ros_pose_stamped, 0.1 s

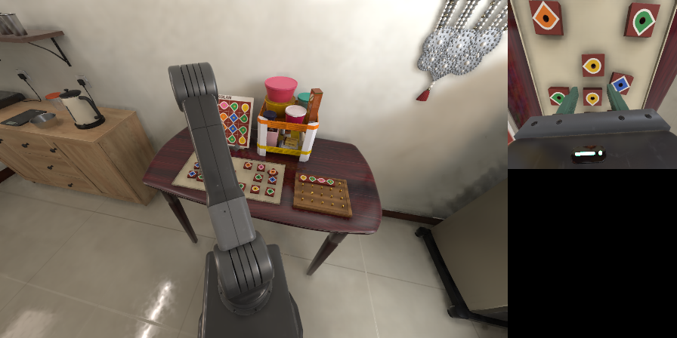R 611 75 53, -1 -1 -100, -98 22 0, 54. Base. Camera -87 -8 734, 70 -8 -71, -11 -99 0
pose: {position: {x: 0.6112, y: 0.0750, z: 0.0530}, orientation: {x: 0.624, y: -0.782, z: 0.003, w: 0.006}}
gripper: {position: 0.0541}
base: {forward: 0.0000, left: 0.0000, turn_left: 0.000}

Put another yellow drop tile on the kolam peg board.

pose: {position: {x: 0.6197, y: 0.1042, z: 0.0440}, orientation: {x: 0.593, y: -0.805, z: 0.001, w: 0.001}}
base: {forward: -0.0002, left: -0.0001, turn_left: 0.000}
